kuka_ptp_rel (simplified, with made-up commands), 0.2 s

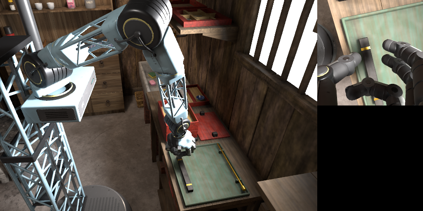R joints 34 59 24 121 -49 0 35, 597 -20 109, 15 31 -94, 98 -14 11, 39, tips 0 -29 176, 30 31 178, 0 33 178, -30 -25 126. Torso joints 739. Base. Camera 449 -827 937, 4 83 -56, 100 -5 -1

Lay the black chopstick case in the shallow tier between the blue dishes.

PTP_REL {A1 2.93, A2 1.94, A3 2.15, A4 -2.83, A5 1.67, A6 5.34, A7 -6.10}
SET_torso({t1 -1.3})
